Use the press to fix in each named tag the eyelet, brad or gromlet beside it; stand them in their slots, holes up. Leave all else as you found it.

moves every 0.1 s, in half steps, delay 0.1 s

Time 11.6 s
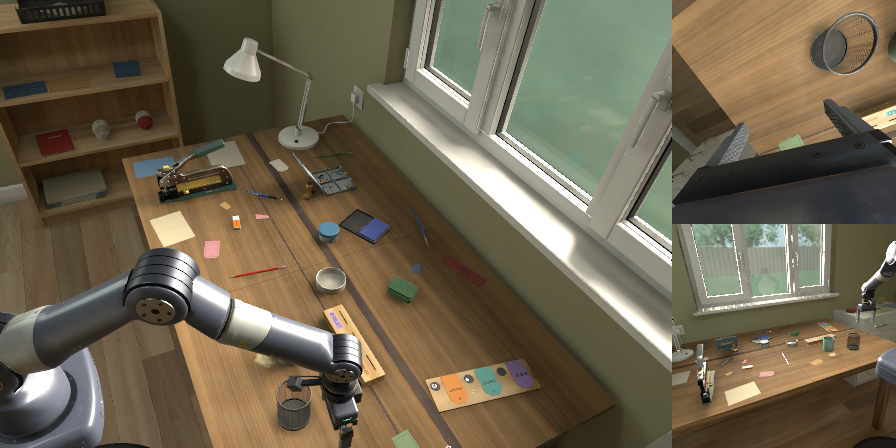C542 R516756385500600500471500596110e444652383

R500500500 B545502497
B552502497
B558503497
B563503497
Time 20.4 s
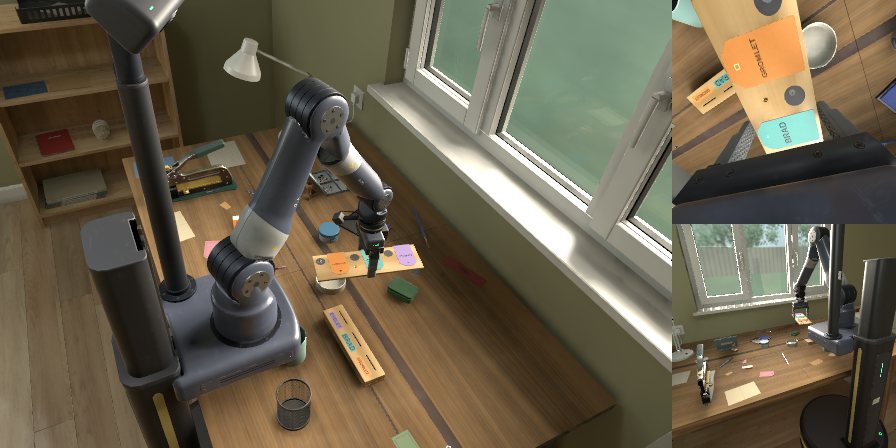C542 R527747498501600499480501598091e492619465

R434470551500502500500
R434476553
R431488557502502502500
R429500559502502502500
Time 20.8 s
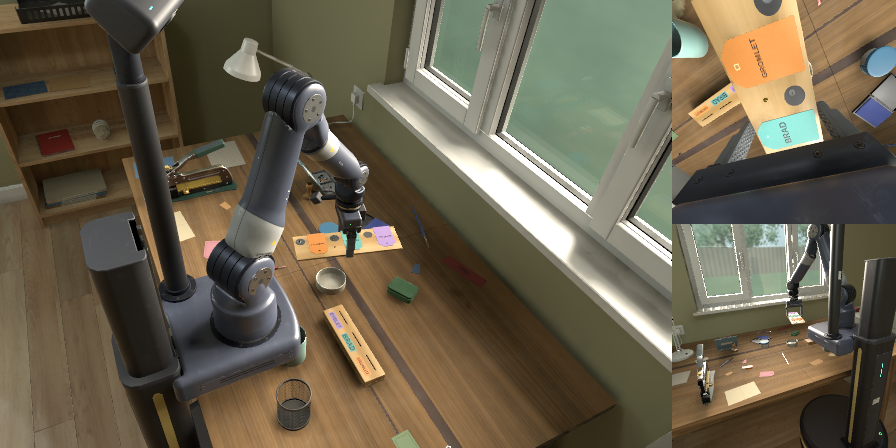C542 R513743508500600499482501598091e483617468

R429514559
R429526561
R429538559502502500500
R431548557
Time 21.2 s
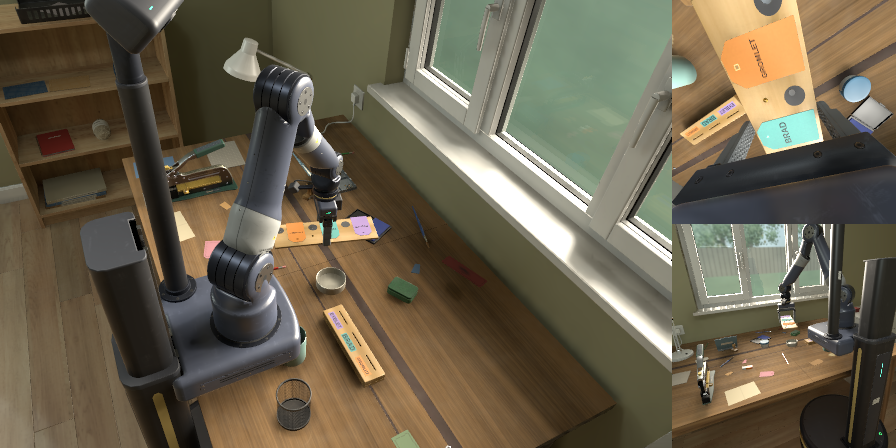C542 R497749521500600499483501598091e478620478

R436556555
R436562553
R436562553500502500500
R434562553
